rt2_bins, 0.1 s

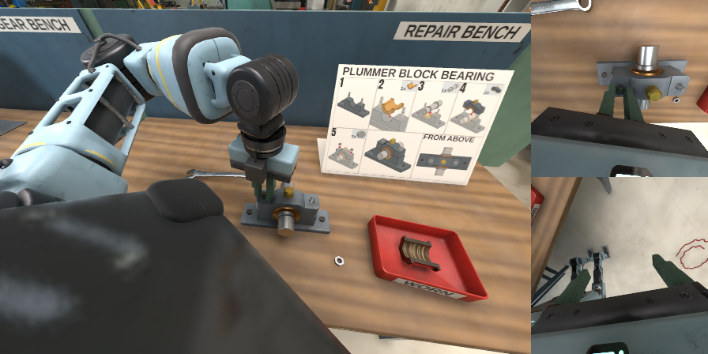R 310 -381 255, 0 0 -100, 0 -100 0, 110. L 346 231 106, 0 0 -100, 43 -90 0, 16. Base. Head 46 47. Camera 185 58 403, 47 50 -73, 72 -69 0

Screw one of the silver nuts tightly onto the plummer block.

0 128 128 128 128 128 128 0 128 128 128 128 128 89 255 128 128 128 128 128
